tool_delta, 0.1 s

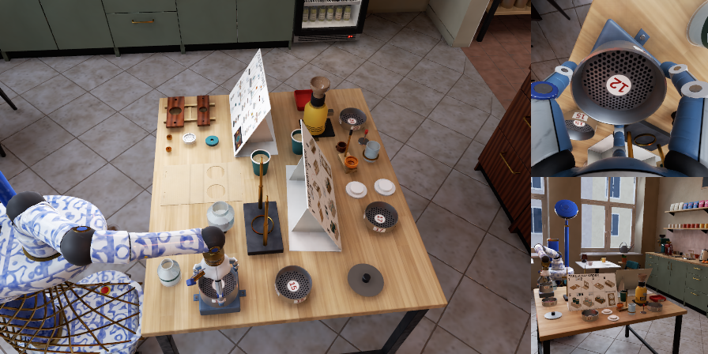R -121 1244 618, 1 100 1, -21 0 98, 123, tips 0 -71 147, 60 34 147, -60 33 147. Base. Camera 2106, 2 76 65, 100 -2 0

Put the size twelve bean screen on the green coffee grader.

R500500500500500500504t500496500i503502500m497502500
